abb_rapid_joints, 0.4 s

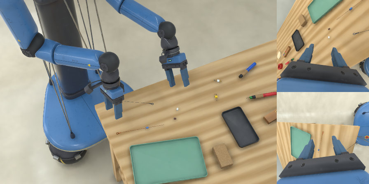R joints -37 1 103 -20 -94 -59, 447 -36 115, 34 -17 -92, -94 -7 -34, 60. L joints 18 -17 109 24 -53 89, 467 262 91, 69 -13 -71, -68 -46 -57, 60. Torso joints 774. Camera 1120 -349 1488, -43 27 -86, 53 85 0
T_ROB_R: MoveAbsJ [-36.7,1.3,103.5,-19.8,-93.8,-58.7], vmax, fine, tool0;
T_ROB_R: g_MoveTo 60.0;
T_ROB_L: MoveAbsJ [17.8,-17.4,108.8,24.4,-53.2,88.9], vmax, fine, tool0;
T_ROB_L: g_MoveTo 60.0;
Set_torso [774.1];

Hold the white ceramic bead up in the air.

T_ROB_R: MoveAbsJ [-41.1,8.5,92.2,-5.5,-99.9,-20.4], vmax, fine, tool0;
T_ROB_L: MoveAbsJ [16.1,-11.8,106.3,22.6,-63.0,54.7], vmax, fine, tool0;
